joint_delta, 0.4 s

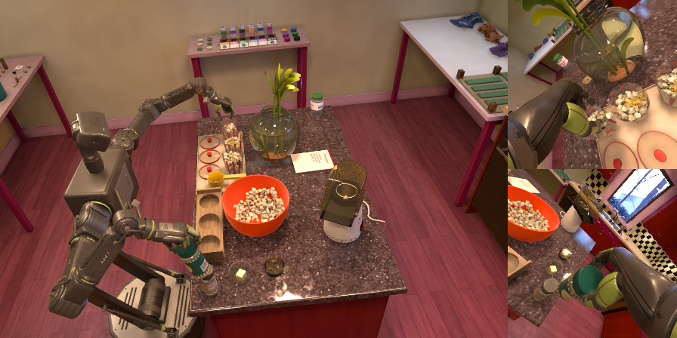R joints 126 84 -83 115 94 -81 18, 409 -362 1250, 21 0 -98, 95 25 20, 56, tips 15 10 124, 24 82 126, 6 82 125, -10 43 56, -22 41 51. L joints 67 81 -43 85 77 -78 11, 478 550 1117, -1 0 -100, -98 -19 1, 20, tips 15 -22 125, 15 -72 125, 6 -43 74, -10 -40 66, -22 -39 60. Torso joints 450. Base. Camera 699 -1150 2267, -5 75 -66, 100 0 -7

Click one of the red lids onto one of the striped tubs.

R500500500500500500500485t502533493i498484498m500483496r499500500l500500500 L462519488514508550509501t500501500i500500500m500500500r500500500l500500500 B500500500
